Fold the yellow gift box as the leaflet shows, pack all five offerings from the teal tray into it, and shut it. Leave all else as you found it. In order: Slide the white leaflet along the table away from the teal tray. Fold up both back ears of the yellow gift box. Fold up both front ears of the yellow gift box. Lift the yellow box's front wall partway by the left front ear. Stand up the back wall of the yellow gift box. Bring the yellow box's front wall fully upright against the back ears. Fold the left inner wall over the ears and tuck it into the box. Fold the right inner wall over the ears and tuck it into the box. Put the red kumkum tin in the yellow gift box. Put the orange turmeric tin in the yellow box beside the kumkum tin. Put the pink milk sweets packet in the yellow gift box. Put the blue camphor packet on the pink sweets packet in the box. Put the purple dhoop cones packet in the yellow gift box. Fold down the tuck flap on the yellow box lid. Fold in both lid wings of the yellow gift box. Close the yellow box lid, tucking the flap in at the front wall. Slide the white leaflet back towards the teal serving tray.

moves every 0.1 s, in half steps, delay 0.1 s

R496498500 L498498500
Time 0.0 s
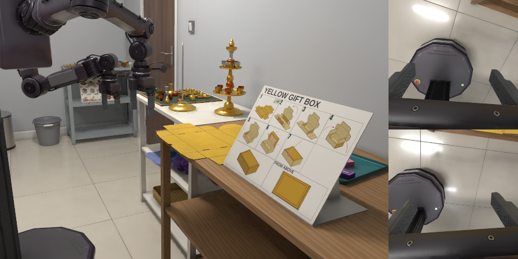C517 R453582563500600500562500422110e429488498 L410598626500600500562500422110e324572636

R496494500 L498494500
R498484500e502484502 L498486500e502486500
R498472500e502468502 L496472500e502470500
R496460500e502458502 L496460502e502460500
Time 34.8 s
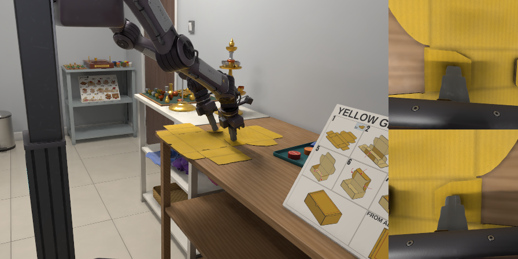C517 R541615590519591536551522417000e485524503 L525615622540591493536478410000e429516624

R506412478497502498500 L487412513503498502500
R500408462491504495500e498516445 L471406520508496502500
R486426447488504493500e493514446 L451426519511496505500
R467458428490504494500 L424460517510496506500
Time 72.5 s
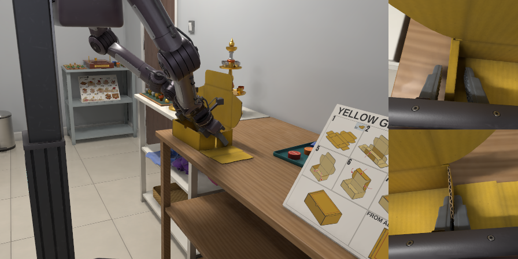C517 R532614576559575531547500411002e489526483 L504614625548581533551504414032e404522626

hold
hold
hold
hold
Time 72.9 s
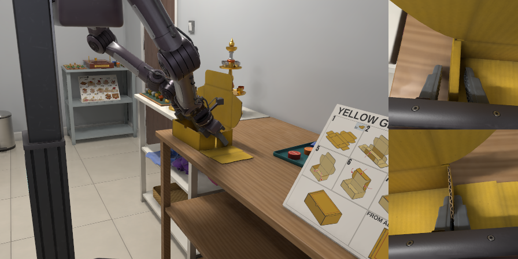C517 R532614576559575531547500412002e489526483 L505614624551581528548500413032e402521627

hold
L501500498
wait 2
R501510494501500494540 L501500498500500500468
R500506496501500494540
R500504496503500495540
R501500498503502495540
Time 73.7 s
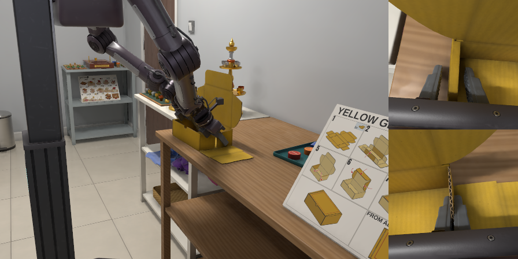C517 R532614576559575531547500412002e490526483 L505614624551581528548500412030e402521627

R501498498503502495540
R498492496501500498540e507494500
R484466481494498510532e516490465 L498500496497502498500
R471434466487496525500 L498500496495502497500
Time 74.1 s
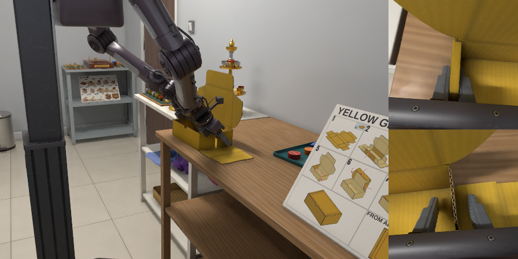C517 R531613575558576530546500411049e490526482 L505614625551581528548499412009e402521627

R470422456486494531500 L497500498493500496500
R481428454491494530500 L497500498493500496500
R509448447503490530500 L497500501493500496500
R533468443514486527500 L497500501493500496500
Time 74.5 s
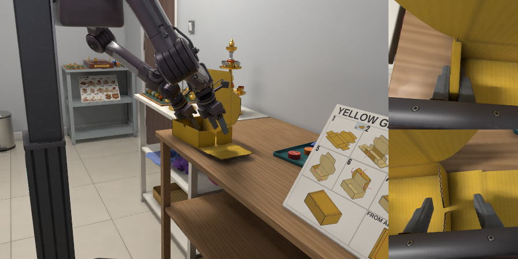C517 R526598567539588527550504414059e489526468 L505614624554581524548494412009e401520628

R542478439520486529500e491492457 L499500502493500496500
R542480439522486530500e509484466 L500500500493500496500
R543482437522486530500 L500500500493500496500
R542488434521488527500 L498498499493500496500
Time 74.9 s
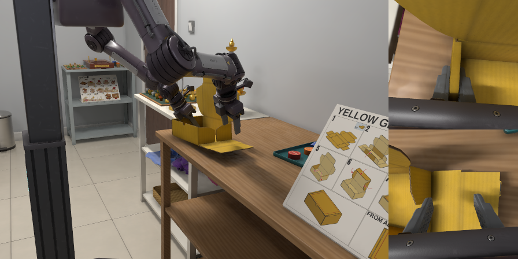C517 R536593554516589543556528422059e486525458 L505614625556581519547488413009e399520628

R543500430518490520500 L498498499493500496500
R545514422516492512500 L499498502493500496500
R548524417514494508500 L499498502491500495500
R543528421512496507500 L497498501493500496500
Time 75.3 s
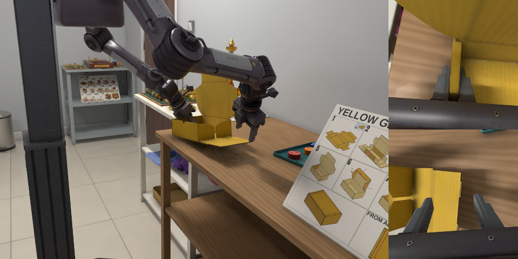C517 R546594538500583555556546431059e489520452 L505614625558580515547482414009e398519629

R525516452509498505500
R508504484
R498500499
hold
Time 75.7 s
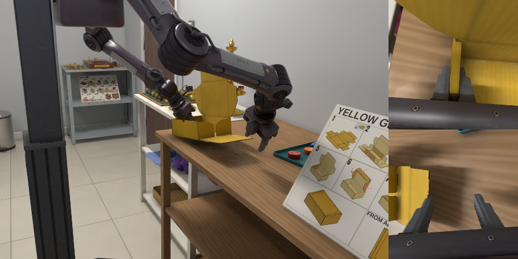C517 R551597529497580559555551434059e492517452 L505614625559579514547480414009e397519629

hold
L498500499498500499500
hold
R497498501 L498498499
hold
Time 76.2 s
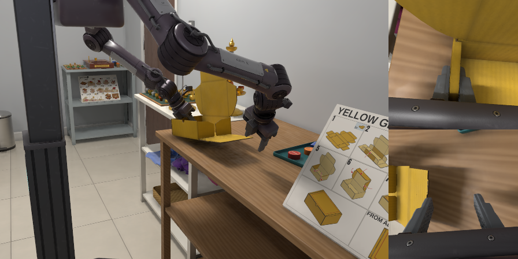C517 R551597529497581559555551434059e492518452 L504614625559579513547479414009e397519629

R496498500
hold
hold
R494526506
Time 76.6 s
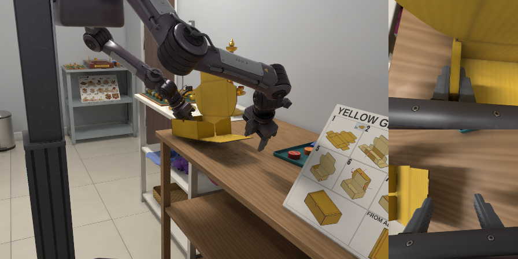C517 R550597529497581559555551434059e492518451 L504614625559579513547479414009e397519629

R490552513
R489556519
R485548524
R476534535
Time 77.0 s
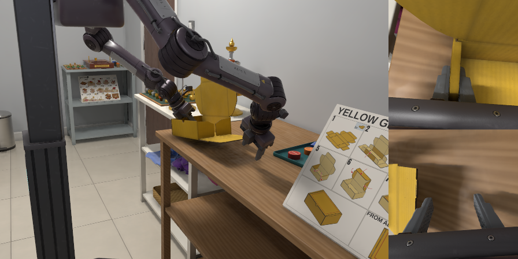C517 R549607532497580559555551434059e492520456 L504614625559579513547480414009e397519629

R472518542
R480502532 L497498498504500500500
R486490519502498501500 L499498495510500503500
R487484518 L503500488511500505500
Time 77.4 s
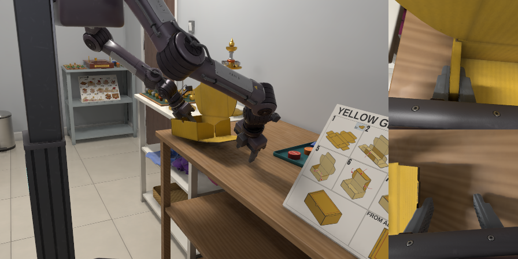C517 R545611539497581559555551434058e491522461 L504614626558580516547483414009e397519629

R488484516504498500500 L505500489510500503500
R488484516503498502500 L505500489509500505500
R490484517503498502500 L503502490509500505500
R492484516505498503500 L502502492510500503500
